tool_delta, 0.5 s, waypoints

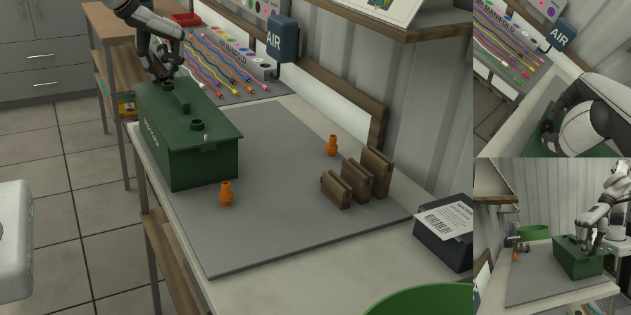R -193 451 1157, 0 100 -1, 88 0 47, 9, tips 18 45 176, 24 89 178, 9 63 99, -14 59 88, -31 58 79. Base. Camera 612, 0 52 85, 100 0 0

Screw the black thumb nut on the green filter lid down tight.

R501500499500500500508t497494500i503504500m500500500r500500500l501500499 B500500500
